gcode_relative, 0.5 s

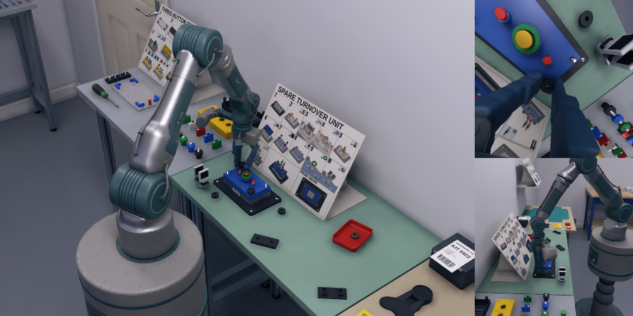R 547 137 926, -4 9 -100, -29 95 9, 22. Base. Camera -745 -1081 2218, 59 56 -58, 68 -74 -2

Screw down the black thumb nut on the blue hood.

G91 G1 X0.7 Y0.1 Z-0.1 A0.1 B-0.1 C-3.0 S32.1
